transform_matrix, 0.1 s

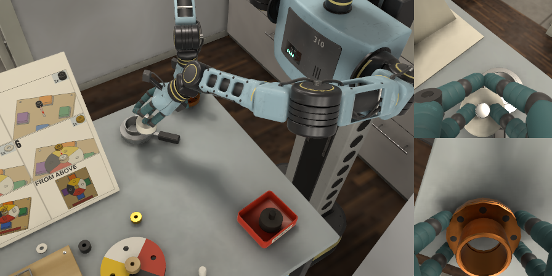R 342 -237 26, 0 0 -100, 89 46 0, 59, tips 19 -37 131, 19 38 131, -19 39 131, -19 -37 131. L 531 -147 132, 52 -49 -70, -69 -73 0, 0, tips 19 7 130, 19 -6 130, -19 -14 131, -19 14 131. Camera 796 586 945, -35 -54 -77, -85 52 2
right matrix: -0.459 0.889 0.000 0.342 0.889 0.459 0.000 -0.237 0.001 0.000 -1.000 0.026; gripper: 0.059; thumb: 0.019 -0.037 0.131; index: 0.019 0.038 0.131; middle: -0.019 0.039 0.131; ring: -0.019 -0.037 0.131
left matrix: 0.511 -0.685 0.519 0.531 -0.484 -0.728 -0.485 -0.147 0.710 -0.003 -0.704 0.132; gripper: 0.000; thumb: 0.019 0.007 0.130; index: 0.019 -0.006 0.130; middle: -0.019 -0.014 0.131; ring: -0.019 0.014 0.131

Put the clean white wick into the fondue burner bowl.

right matrix: -0.459 0.889 0.000 0.342 0.889 0.459 0.001 -0.237 0.001 0.000 -1.000 0.027; gripper: 0.044; thumb: 0.019 -0.008 0.125; index: 0.020 -0.008 0.113; middle: -0.018 -0.008 0.113; ring: -0.019 0.008 0.113
left matrix: 0.466 -0.685 0.560 0.538 -0.433 -0.728 -0.531 -0.195 0.772 0.005 -0.636 0.128; thumb: 0.019 0.006 0.129; index: 0.019 -0.003 0.129; middle: -0.019 -0.009 0.129; ring: -0.019 0.008 0.129
